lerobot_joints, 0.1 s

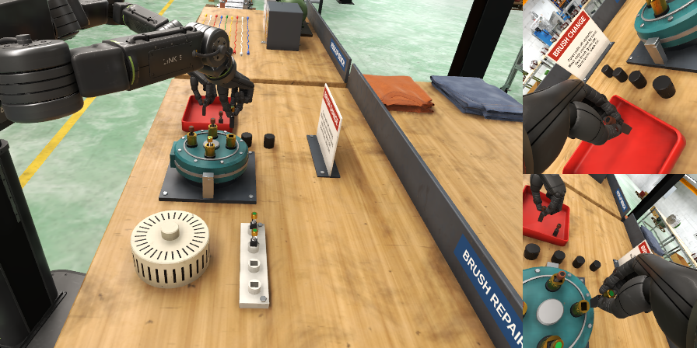R joints 100 12 -96 80 101 -48 0, 542 119 1061, 2 5 -100, 38 92 5, 3, tips 13 31 104, 20 48 105, 5 46 105, -8 34 51, -18 34 47. L joints 111 103 -120 134 61 -50 30, 400 355 961, 5 -1 -100, -98 17 -5, 3, tips 13 -31 104, 20 -46 105, 5 -46 105, -8 -35 51, -18 -34 47. Torso joints 728. Base. Camera 731 -655 1435, -12 82 -56, 98 19 7
{"right_j1.pos": 100.1, "right_j2.pos": 11.6, "right_j3.pos": -96.0, "right_j4.pos": 79.5, "right_j5.pos": 100.7, "right_j6.pos": -48.0, "right_j7.pos": -0.4, "right_grip.pos": 4, "right_thumb_x.pos": 12.7, "right_thumb_y.pos": 31.4, "right_thumb_z.pos": 104.2, "right_index_x.pos": 19.7, "right_index_y.pos": 47.5, "right_index_z.pos": 105.0, "right_middle_x.pos": 5.3, "right_middle_y.pos": 46.4, "right_middle_z.pos": 104.6, "right_ring_x.pos": -8.2, "right_ring_y.pos": 34.3, "right_ring_z.pos": 51.4, "right_little_x.pos": -18.1, "right_little_y.pos": 34.1, "right_little_z.pos": 46.5, "left_j1.pos": 111.1, "left_j2.pos": 102.7, "left_j3.pos": -120.4, "left_j4.pos": 133.7, "left_j5.pos": 60.9, "left_j6.pos": -49.9, "left_j7.pos": 30.2, "left_grip.pos": 3, "left_thumb_x.pos": 12.6, "left_thumb_y.pos": -31.0, "left_thumb_z.pos": 103.9, "left_index_x.pos": 19.6, "left_index_y.pos": -46.4, "left_index_z.pos": 105.4, "left_middle_x.pos": 5.1, "left_middle_y.pos": -46.3, "left_middle_z.pos": 105.3, "left_ring_x.pos": -8.1, "left_ring_y.pos": -34.7, "left_ring_z.pos": 51.4, "left_little_x.pos": -18.2, "left_little_y.pos": -34.0, "left_little_z.pos": 46.7, "t1.pos": 727.9, "forward.pos": 0.0, "left.pos": 0.0, "turn_left.pos": 0.0}

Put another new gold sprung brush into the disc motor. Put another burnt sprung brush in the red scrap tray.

{"right_j1.pos": 96.9, "right_j2.pos": 11.0, "right_j3.pos": -94.8, "right_j4.pos": 77.7, "right_j5.pos": 102.9, "right_j6.pos": -48.1, "right_j7.pos": -9.1, "right_grip.pos": 1, "right_thumb_x.pos": 12.6, "right_thumb_y.pos": 33.4, "right_thumb_z.pos": 103.3, "right_index_x.pos": 19.1, "right_index_y.pos": 45.6, "right_index_z.pos": 104.1, "right_middle_x.pos": 5.2, "right_middle_y.pos": 45.0, "right_middle_z.pos": 103.9, "right_ring_x.pos": -8.2, "right_ring_y.pos": 34.4, "right_ring_z.pos": 51.5, "right_little_x.pos": -17.9, "right_little_y.pos": 34.1, "right_little_z.pos": 46.5, "left_j1.pos": 111.1, "left_j2.pos": 102.8, "left_j3.pos": -120.4, "left_j4.pos": 133.7, "left_j5.pos": 60.9, "left_j6.pos": -49.9, "left_j7.pos": 30.2, "left_grip.pos": 0, "left_thumb_x.pos": 12.9, "left_thumb_y.pos": -34.8, "left_thumb_z.pos": 102.9, "left_index_x.pos": 19.0, "left_index_y.pos": -43.8, "left_index_z.pos": 104.5, "left_middle_x.pos": 5.0, "left_middle_y.pos": -44.3, "left_middle_z.pos": 104.1, "left_ring_x.pos": -8.1, "left_ring_y.pos": -34.7, "left_ring_z.pos": 51.3, "left_little_x.pos": -18.0, "left_little_y.pos": -34.1, "left_little_z.pos": 46.7, "t1.pos": 728.3, "forward.pos": -0.1, "left.pos": 0.0, "turn_left.pos": 0.0}
